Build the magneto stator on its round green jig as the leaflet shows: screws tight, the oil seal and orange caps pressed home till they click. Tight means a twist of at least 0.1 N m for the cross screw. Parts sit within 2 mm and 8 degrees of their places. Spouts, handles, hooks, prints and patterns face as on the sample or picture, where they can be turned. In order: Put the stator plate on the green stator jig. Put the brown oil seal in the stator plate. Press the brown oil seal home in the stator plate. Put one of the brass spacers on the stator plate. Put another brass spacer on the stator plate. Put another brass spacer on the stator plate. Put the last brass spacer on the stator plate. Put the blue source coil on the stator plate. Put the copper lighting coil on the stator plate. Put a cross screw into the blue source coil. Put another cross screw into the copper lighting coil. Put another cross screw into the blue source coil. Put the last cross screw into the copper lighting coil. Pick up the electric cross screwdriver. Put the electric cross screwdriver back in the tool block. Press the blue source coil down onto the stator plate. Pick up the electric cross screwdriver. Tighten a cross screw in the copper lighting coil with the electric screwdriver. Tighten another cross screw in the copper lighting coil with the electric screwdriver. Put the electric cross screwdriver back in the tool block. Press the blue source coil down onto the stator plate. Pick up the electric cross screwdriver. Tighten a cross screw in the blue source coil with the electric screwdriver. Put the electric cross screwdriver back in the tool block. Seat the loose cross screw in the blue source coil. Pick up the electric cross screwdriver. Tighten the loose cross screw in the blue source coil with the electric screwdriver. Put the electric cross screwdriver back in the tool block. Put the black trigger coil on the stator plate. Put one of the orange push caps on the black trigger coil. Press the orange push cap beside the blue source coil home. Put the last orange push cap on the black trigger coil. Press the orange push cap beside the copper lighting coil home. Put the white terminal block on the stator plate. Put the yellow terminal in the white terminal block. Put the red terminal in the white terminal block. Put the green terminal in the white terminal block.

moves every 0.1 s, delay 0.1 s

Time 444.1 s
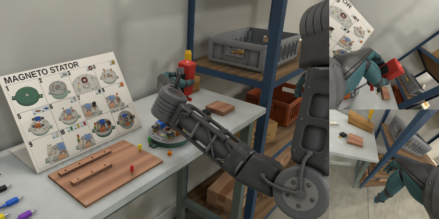C525 R624606507500600500474500597086t515496625i524597625m506598625r490540566e714538517 L512580484566510575575500434035t510480624i521431625m504429626r488427622e564599373

L491482491498503499500t508454481
L479485481496507497500
L469495473495509495500
L473503476496508496500
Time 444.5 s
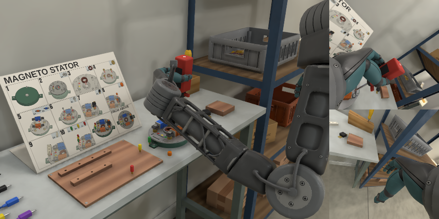C525 R624606507500600500474500597086t515496625i524597625m506598625r490540566e714538517 L506574478571511570570496429036t512481624i522431625m504429625r488427622e554595371

L483507485497506498500t508454480
L493506494
L498502498
hold
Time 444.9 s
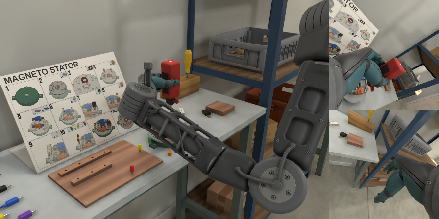C525 R624606507500600500474500597086t515496625i524597625m506598625r490540566e714538517 L500576472576511564565491425036t513480624i522431625m504429625r488428622e550594371

hold
Lt508454481m501515494r500507499
hold
hold
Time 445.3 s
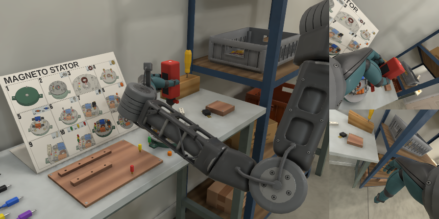C525 R624606507500600500474500597086t515496625i524597625m506598625r490540566e714538517 L500576472576511564565491425035t515480624i522430625m504429625r488429622e550594371

L500500501502500501500
L500501501504500503500
L500500501503500503500
hold
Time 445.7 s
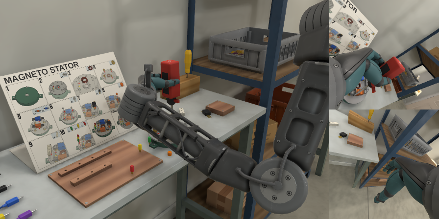C525 R624606507500600500474500597086t515496625i524597625m506598625r490540566e714538517 L500577473575511565565495425035t516480625i522430625m505430625r488430622e551595372

hold
hold
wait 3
L499500500502500502500
L500501500504500504500
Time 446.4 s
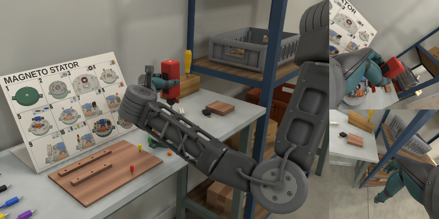C525 R624606507500600500474500597086t515496625i524597625m506598625r490540566e714538517 L500577473575511565565496424035t516480625i522430625m505430625r488430622e551595372

L500501500504500503500t504454480m500514495r500506498
hold
hold
hold
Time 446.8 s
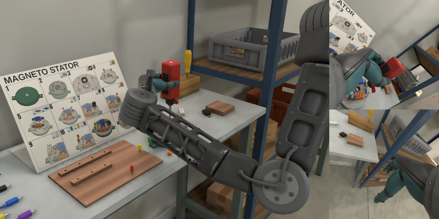C525 R624606507500600500474500597086t515496625i524597625m506598625r490540566e714538517 L500577473575511565565502424035t516480625i522430625m504430625r488430621e552596374

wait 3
L500500500
L500501500501500500500
L500502500
L500503500
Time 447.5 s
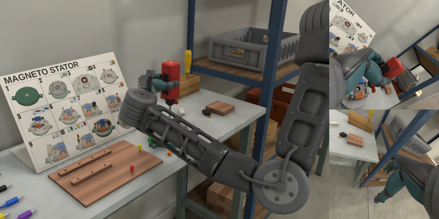C525 R624606507500600500474500597086t515496625i524597625m506598625r490540566e714538517 L500578472575511565566502424035t516480625i522430625m504430625r487430621e553596374

L500504500
L499505500
L499505501
L500505501t503454481
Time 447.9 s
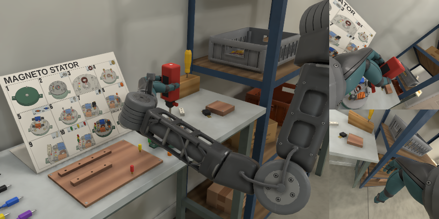C525 R624606507500600500474500597086t515496625i524597625m506598625r490540566e714538517 L500580472575510565566503425035t516480625i522430625m504430625r487430621e553597374

L501505500
hold
L501504499
hold
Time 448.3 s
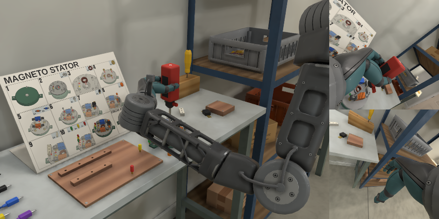C525 R624606507500600500474500597086t515496625i524597625m506598625r490540566e714538517 L500580473575510565565503424035t517480625i522430625m504430625r488430621e553597375

hold
hold
L501504499t500454480i498526490
hold
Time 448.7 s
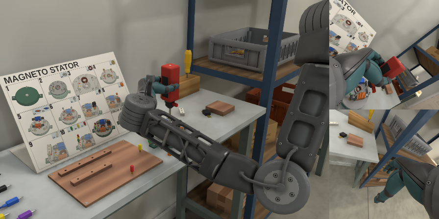C525 R624606507500600500474500597086t515496625i524597625m506598625r490540566e714538517 L500580473575510565566503425035t517480625i522430625m504430625r488430621e553597375

hold
hold
hold
hold
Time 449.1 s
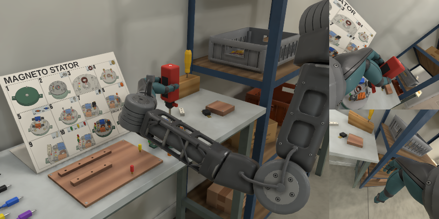C525 R624606507500600500474500597086t515496625i524597625m506598625r490540566e714538517 L500580473575510566566503425035t517480624i520430625m504430625r487430621e554597375

hold
hold
hold
hold
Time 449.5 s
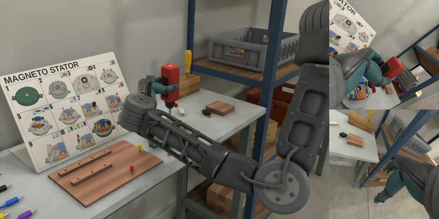C525 R624606507500600500474500597086t515496625i524597625m506598625r490540566e714538517 L500580473575510566566503425035t516480624i520430625m504430625r487430621e554597375

Lt500454481
hold
hold
hold
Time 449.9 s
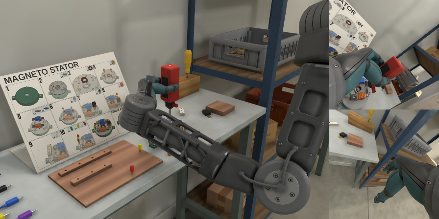C525 R624606507500600500474500597086t515496625i524597625m506598625r490540566e714538517 L500580473575510566566503425035t516480624i520430625m504430625r487430621e554597375

hold
hold
L500504499
hold
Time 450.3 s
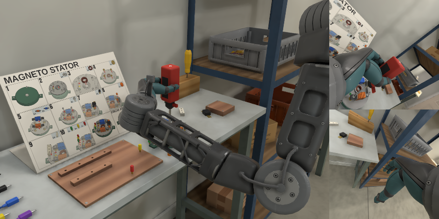C525 R624606507500600500474500597086t515496625i524597625m506598625r490540566e714538517 L500580473575510566566503425035t516480624i520430625m504430625r487430621e554597375

hold
L501504500t499454481
hold
hold
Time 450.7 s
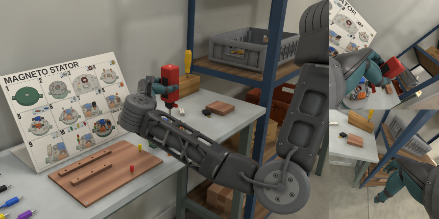C525 R624606507500600500474500597086t515496625i524597625m506598625r490540566e714538517 L499580473575510565566503425035t516480624i520430625m504430625r487430621e553597375

L501504499
hold
hold
hold
